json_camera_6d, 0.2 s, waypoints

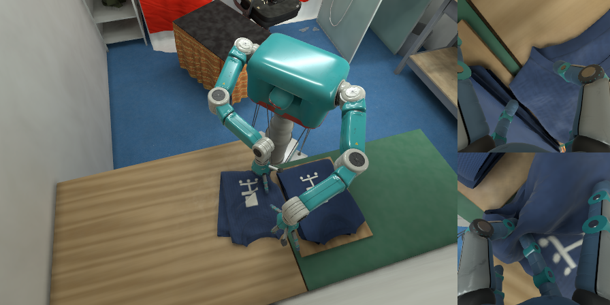R 144 113 1206, 3 61 79, -95 26 -17, 4, tips 0 -32 122, 85 0 117, 0 -15 117, -76 0 122. L 222 302 1044, 0 51 86, -89 39 -23, 66, tips 0 40 123, 96 0 108, 0 -40 123, -94 0 111. Base. Camera 1132, 0 -50 -86
{"right": {"position": [0.144, 0.113, 1.206], "rotation": [0.311, 0.744, -0.591, -0.950, 0.261, -0.171], "gripper": 0.004, "thumb": [0.000, -0.032, 0.122], "index": [0.085, 0.000, 0.117], "middle": [0.000, -0.015, 0.117], "ring": [-0.076, 0.000, 0.122]}, "left": {"position": [0.222, 0.302, 1.044], "rotation": [0.451, 0.767, -0.457, -0.893, 0.385, -0.234], "gripper": 0.066, "thumb": [0.000, 0.040, 0.123], "index": [0.096, 0.000, 0.108], "middle": [0.000, -0.040, 0.123], "ring": [-0.094, 0.000, 0.111]}, "base": [0.000, 0.000, 0.000]}

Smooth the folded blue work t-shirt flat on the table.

{"right": {"position": [0.144, 0.113, 1.207], "rotation": [0.312, 0.744, -0.591, -0.950, 0.261, -0.172], "gripper": 0.000, "thumb": [0.000, 0.001, 0.104], "index": [0.086, 0.000, 0.117], "middle": [0.000, -0.043, 0.082], "ring": [-0.075, 0.000, 0.122]}, "left": {"position": [0.216, 0.299, 1.045], "rotation": [0.451, 0.767, -0.457, -0.893, 0.385, -0.234], "gripper": 0.051, "thumb": [0.000, 0.029, 0.123], "index": [0.096, 0.000, 0.108], "middle": [0.000, -0.030, 0.123], "ring": [-0.097, 0.000, 0.108]}, "base": [0.000, 0.000, 0.000]}
